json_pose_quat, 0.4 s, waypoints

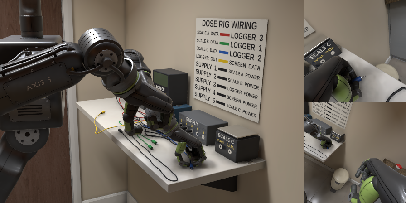R 280 -421 261, 0 23 -97, 96 26 6, 10, tips 18 29 106, 17 65 108, 6 43 74, -10 40 66, -21 39 60. L 508 -73 -1, 2 -23 -97, -98 16 -6, 1, tips 18 -34 107, 18 -56 108, 7 -44 74, -10 -40 66, -21 -39 59. Base. Camera 146 -1071 504, 21 94 -25, 98 -22 1
{"right": {"position": [0.280, -0.421, 0.261], "rotation": [0.072, -0.601, -0.791, -0.093], "gripper": 0.010, "thumb": [0.018, 0.029, 0.106], "index": [0.017, 0.065, 0.108], "middle": [0.006, 0.043, 0.074], "ring": [-0.010, 0.040, 0.066], "little": [-0.021, 0.039, 0.060]}, "left": {"position": [0.508, -0.073, -0.001], "rotation": [0.067, 0.639, -0.760, 0.095], "gripper": 0.001, "thumb": [0.018, -0.034, 0.107], "index": [0.018, -0.056, 0.108], "middle": [0.007, -0.044, 0.074], "ring": [-0.010, -0.040, 0.066], "little": [-0.021, -0.039, 0.059]}, "base": [0.000, 0.000, 0.000]}

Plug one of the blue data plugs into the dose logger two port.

{"right": {"position": [0.281, -0.420, 0.262], "rotation": [0.072, -0.601, -0.791, -0.094], "thumb": [0.017, 0.029, 0.106], "index": [0.018, 0.065, 0.107], "middle": [0.007, 0.043, 0.074], "ring": [-0.010, 0.041, 0.066], "little": [-0.021, 0.039, 0.059]}, "left": {"gripper": 0.000, "thumb": [0.021, -0.058, 0.089], "index": [0.024, -0.034, 0.090], "middle": [0.007, -0.044, 0.069], "ring": [-0.010, -0.040, 0.061], "little": [-0.021, -0.039, 0.056]}}
